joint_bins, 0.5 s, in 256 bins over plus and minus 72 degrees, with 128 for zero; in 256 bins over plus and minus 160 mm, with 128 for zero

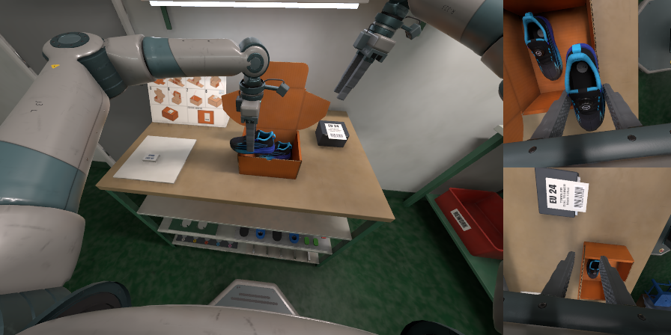R joints 107 32 -92 60 -67 97 -56, 737 -241 280, -3 26 -97, -100 4 4, 44. L joints 102 22 -95 98 101 -89 -16, 591 53 158, -1 1 -100, -100 2 1, 57. Torso joints 674. Base. Head 6 49. Camera 135 7 547, 65 7 -75, 10 -100 0

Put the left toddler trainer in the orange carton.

128 128 128 128 128 128 128 88 127 113 128 111 128 128 126 95 128 128 128 128 128 128
